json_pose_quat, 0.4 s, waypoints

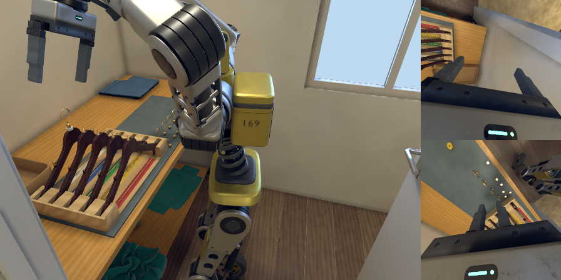R 280 -408 700, 0 0 -100, -75 66 0, 24. L 301 305 957, 19 35 -92, 12 92 37, 110. Base. Camera -26 798 1166, 8 -83 -56, -99 -10 0
{"right": {"position": [0.280, -0.408, 0.700], "rotation": [0.001, 0.412, -0.911, -0.001], "gripper": 0.024}, "left": {"position": [0.301, 0.305, 0.957], "rotation": [0.081, 0.078, 0.976, 0.185], "gripper": 0.110}, "base": [0.000, 0.000, 0.000]}

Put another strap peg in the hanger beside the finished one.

{"right": {"position": [0.269, -0.328, 0.568], "rotation": [-0.001, 0.549, -0.836, 0.001]}, "left": {"position": [0.302, 0.305, 0.957]}}
